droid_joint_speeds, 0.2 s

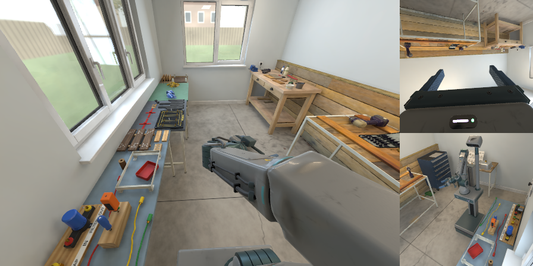R joints -3 -18 17 142 -76 68 -60, 379 -92 504, 46 -83 -32, 87 49 0, 110. Torso joints 577. Base. Camera 10 146 844, 81 -4 -59, -5 -100 0

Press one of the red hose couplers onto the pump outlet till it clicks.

[-0.01, 0.00, 0.01, -0.01, 0.01, 0.01, 0.00, 0.00, 0.000, 0.023, 0.000, 0.21]
